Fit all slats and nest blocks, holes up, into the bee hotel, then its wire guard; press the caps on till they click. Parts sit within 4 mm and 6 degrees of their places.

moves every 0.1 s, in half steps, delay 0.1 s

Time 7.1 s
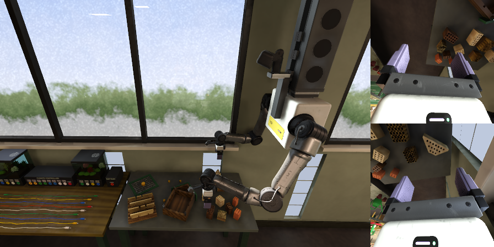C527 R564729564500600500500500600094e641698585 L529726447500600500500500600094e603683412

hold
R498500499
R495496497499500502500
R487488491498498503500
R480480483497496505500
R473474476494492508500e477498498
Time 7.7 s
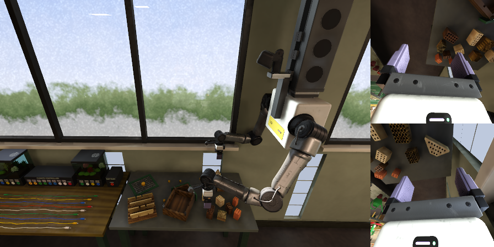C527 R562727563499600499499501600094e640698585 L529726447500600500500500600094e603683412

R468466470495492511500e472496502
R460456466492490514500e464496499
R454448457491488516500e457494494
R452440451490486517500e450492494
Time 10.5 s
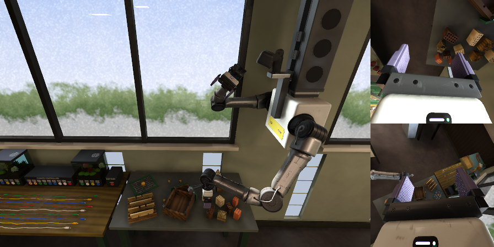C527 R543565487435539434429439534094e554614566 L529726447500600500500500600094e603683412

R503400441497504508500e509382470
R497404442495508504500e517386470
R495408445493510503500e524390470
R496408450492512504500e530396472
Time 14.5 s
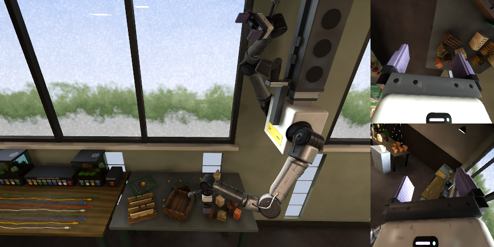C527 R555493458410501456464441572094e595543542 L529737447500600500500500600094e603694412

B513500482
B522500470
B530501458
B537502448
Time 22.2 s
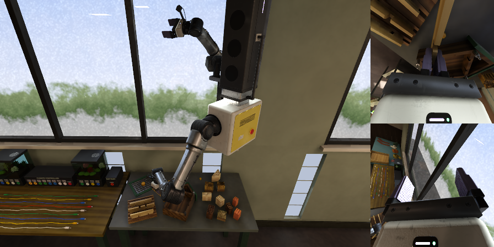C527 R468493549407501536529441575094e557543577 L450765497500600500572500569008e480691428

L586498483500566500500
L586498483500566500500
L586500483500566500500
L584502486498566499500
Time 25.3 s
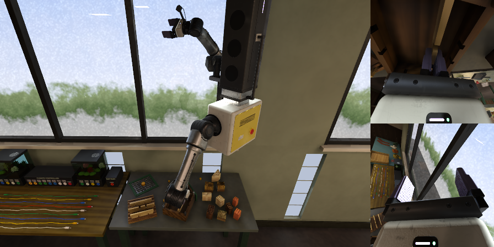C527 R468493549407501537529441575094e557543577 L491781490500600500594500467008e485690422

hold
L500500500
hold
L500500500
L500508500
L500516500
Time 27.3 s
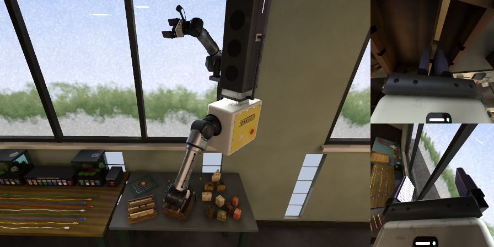C527 R468493549407501537529441575094e557543577 L491780490500600500594500467015e485690422

L456420496500516500500
L423442491500528500500
L398468488500534500500
L391486488498538499500
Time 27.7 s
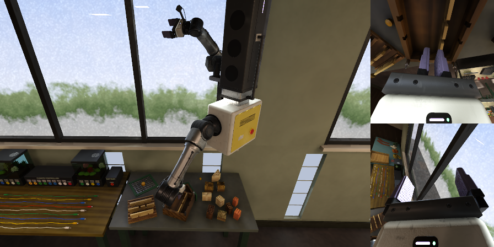C527 R468493549407501537529441575094e557543577 L480765488499600500589501454015e475680418

L391498488498540499500
L388504489501540498500
L389508487500538500500
L389510487500538500500
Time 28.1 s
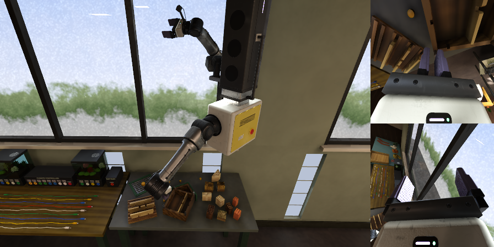C527 R468493549407501537529441575094e557543577 L457765485500600500572500431015e462671420

L391512488500540500500
L389514487502540501500
L391520488502538501500
L398524488500536500500
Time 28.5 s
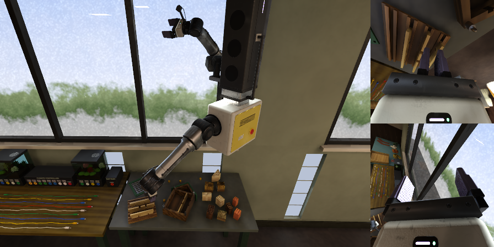C527 R468493549407501537529441575094e557543577 L433768482500600500550500413015e455667424

L414530493500532500500
L433534494499526502500
L464534496499516502500
L487528498
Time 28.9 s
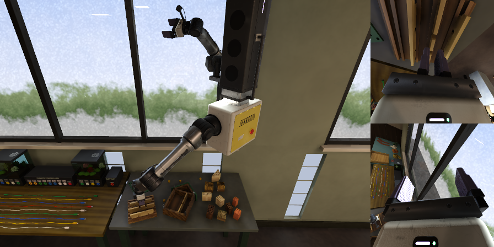C527 R468493549407501537529441575094e557543577 L416775480500600500531500405015e453671433

L500518497
hold
L500500500
hold
L500502500
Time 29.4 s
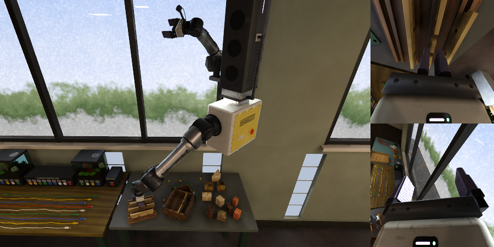C527 R468493549407501537529441575094e557543577 L416778480500600500530500405015e454674436

L500510500
L500522500
L500532500
L500536500
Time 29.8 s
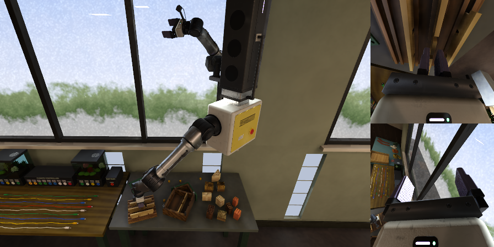C527 R468493549407501537529441575094e557543577 L416781480500600500530500405015e454676437

L500530500
L502522501
hold
hold
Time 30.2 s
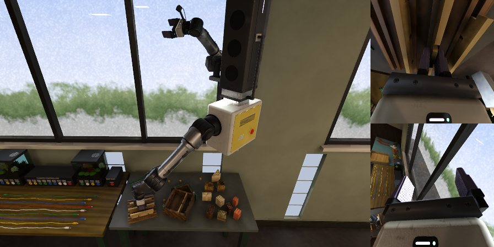C527 R468493549407501537529441575094e557543577 L416786480500600500530500405015e456680441

L498500499
L498500499500500500485
L500500500
hold
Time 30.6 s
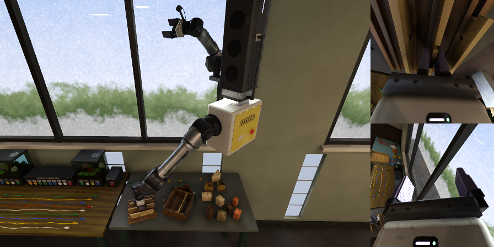C527 R468493549407501537529441575094e557543577 L416786480500600500530500405015e456680442

hold
hold
hold
L500498500
L500486500
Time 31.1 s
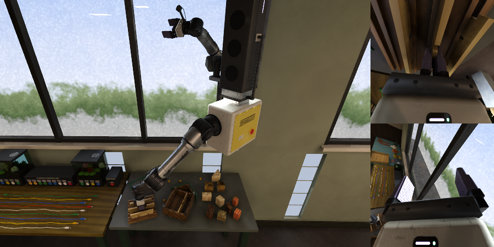C527 R468493549407501537529441575094e557543577 L416786480500600500530500405008e456680442

L500470500
L500442500
L504418501500498500500
L519402504500490500500
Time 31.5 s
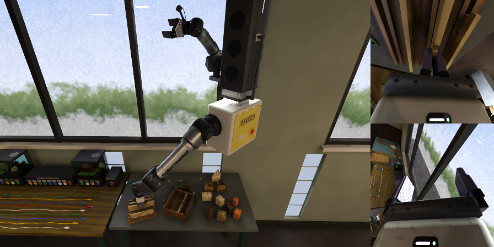C527 R468493549407501537529441575094e557543577 L416778480500600500530500405008e454676437

L539404508501482498500
L563420515501472498500
L579440520501466498500
L590462522500462497500
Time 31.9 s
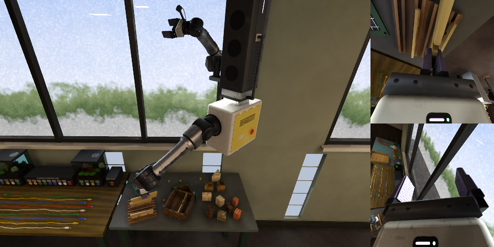C527 R468493549407501536529441575094e557543577 L425759483499600500545500410008e451663425

L591480521498460499500
L590492522500460500500
L590500522501460498500
L590506522501460498500
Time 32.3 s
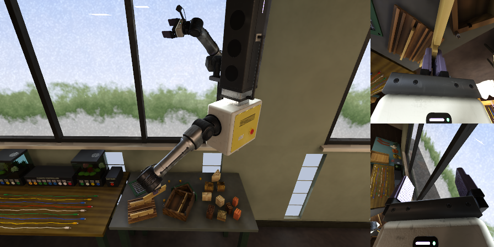C527 R468493549407501537529441575094e557543577 L444755487500600500568500427008e453661421

L588510521500460500500
L588518521500460500500
L587526523500460500500
L579540520500464500500
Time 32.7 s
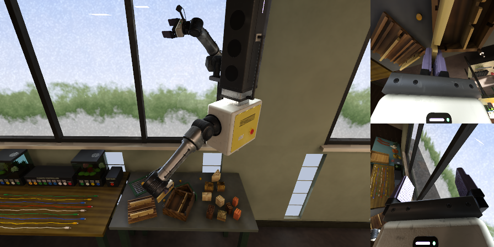C527 R468493549407501537529441575094e557543577 L463758492500600500586500449008e460669421

L567550516500470500500
L540552509500482500500
L519548504500492500500
L503534502
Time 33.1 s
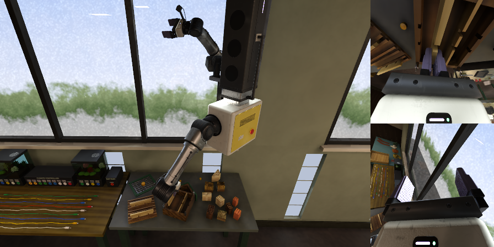C527 R468493549407502537529441575094e557543577 L475768495500600500594500466008e469681424

L502522501
L500510500500500500500
hold
hold
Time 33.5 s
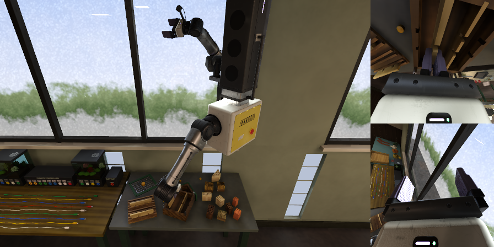C527 R468493549407501537529441575094e557543577 L475772495500600500594500466008e471684425

hold
L500504500
L500510500
L500512500
L500512500
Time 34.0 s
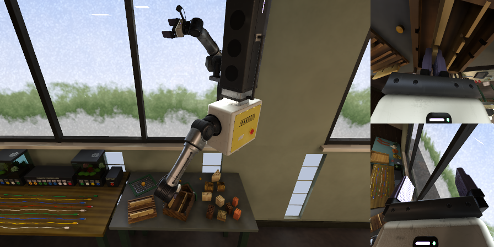C527 R468493549407501537529441575094e557543577 L475774495500600500594500466008e472684426

L500516500
L500520500
L500522500
L498520499
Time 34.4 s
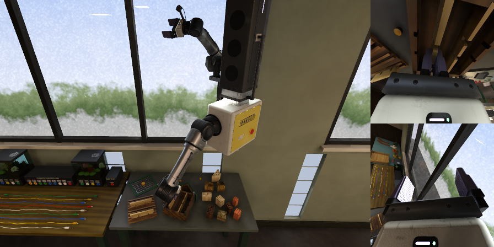C527 R468493549407501537529441575094e557543577 L475777495500600500594500466008e473686427

L499516502
L500510500
L500506500
L501504498
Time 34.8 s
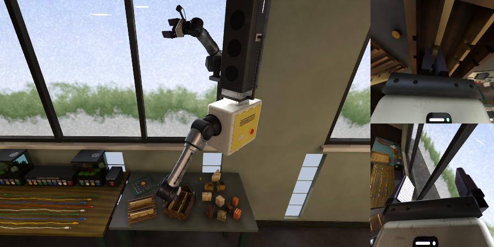C527 R468493549407501537529441575094e557543577 L475780495500600500594500466008e474687428

L500504500
L500504500
L500504500
hold
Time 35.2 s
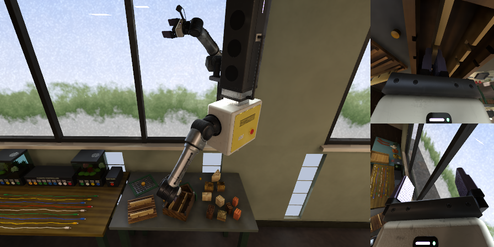C527 R468493549407501537529441575094e557543577 L475781495500600499594500466008e474688428

hold
L500498500
L500494500
hold
hold
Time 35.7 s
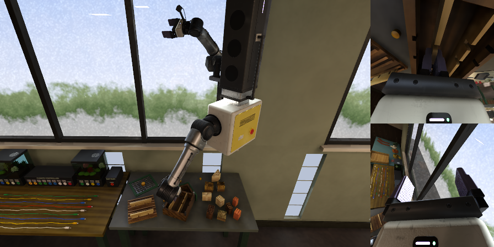C527 R468493549407501537529441575094e557543577 L475780495500600500594500466008e474688428

L500502500
L500504500
L500504500
L500504500
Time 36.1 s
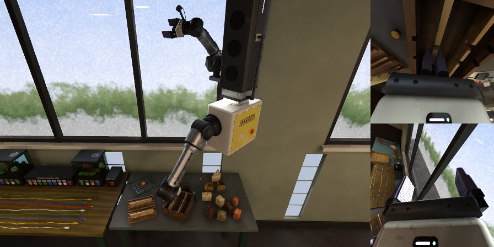C527 R468493549407501537529441575094e557543577 L475781495500600500594500466008e474688428

hold
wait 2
L502498501
L503494500
hold
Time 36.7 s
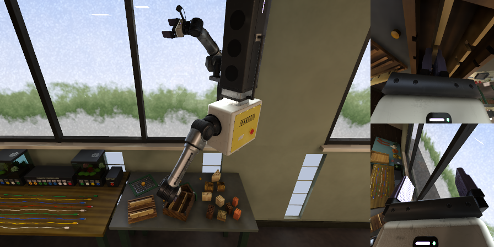C527 R468493549407501537529441575094e557543577 L475781495500600500594500466008e474688428

hold
L500502500
L499504502
L500504500
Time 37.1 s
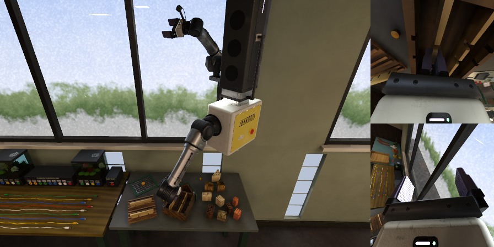C527 R468493549407501537529441575094e557543577 L475780495500600500594500466008e474688428

L500506500
hold
hold
hold
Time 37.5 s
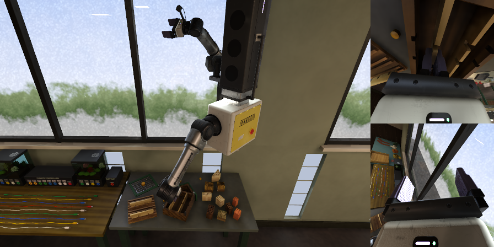C527 R468493549407501537529441575094e557543577 L475781495500600501594500466008e474688428

L499498502
L499494502
L499494502500498500500
L500498500
L500502500
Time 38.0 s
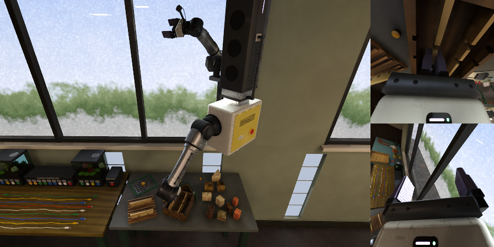C527 R468493549407501537529441575094e557543577 L475780495500600500594500467008e474688428

L500504500
L500504500
L500504500
hold
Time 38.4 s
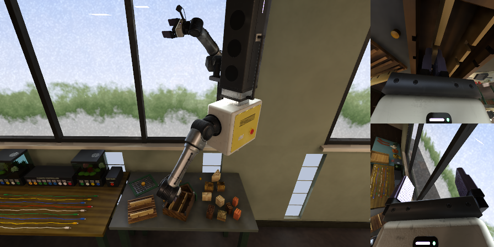C527 R468493549407501537529441575094e557543577 L475781495500600500594500467008e474688428

L500502500
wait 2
L500498500
L500494500
L500494500
hold
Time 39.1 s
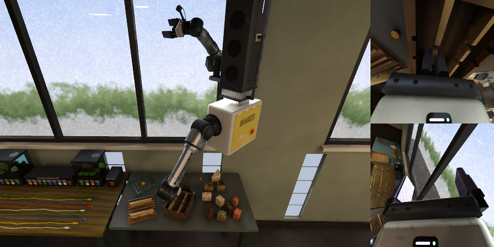C527 R468493549407501537529441575094e557543577 L475781495500600500594500467008e474688428

L501502498
L500504500
L500504500
L500504500
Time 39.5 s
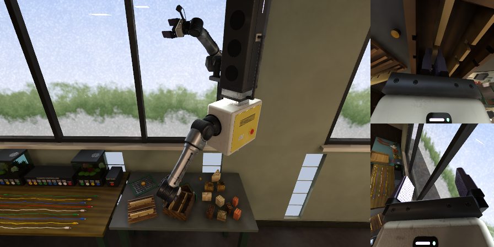C527 R468493549407501537529441575094e557543577 L475781495500600500594500467008e474688428

hold
hold
hold
L500508500
L500518500
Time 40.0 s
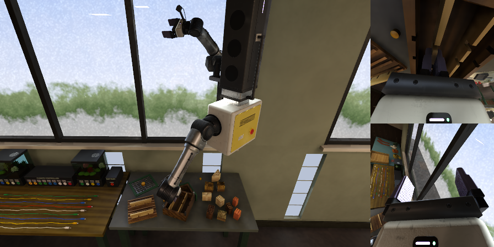C527 R468493549407501537529441575094e557543577 L475781495500600500594500467008e474688428

L502520501
L502518501500500500510
L500510500500500500507
hold
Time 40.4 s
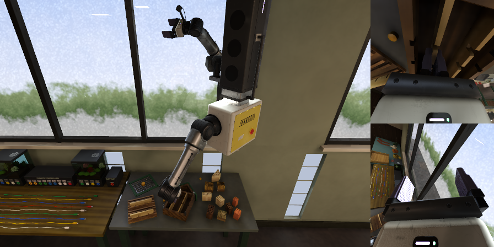C527 R468493549407501537529441575094e557543577 L475785495500600500594500467008e475690430

hold
hold
hold
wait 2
L500484500
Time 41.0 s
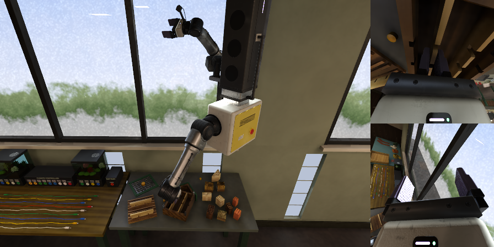C527 R468493549407501537529441575094e557543577 L475785495500600500594500467015e475690430

L500464500
L496436499
L490416500500504500500
L462420498500516500500
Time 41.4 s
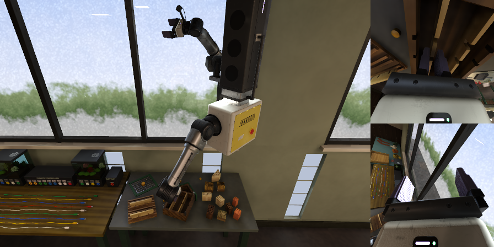C527 R468493549407501537529441575094e557543577 L475776495500600500594500467015e471684425

L435442498500528500500
L415468498500536500500
L411486498498538499500
L409498496500538500500
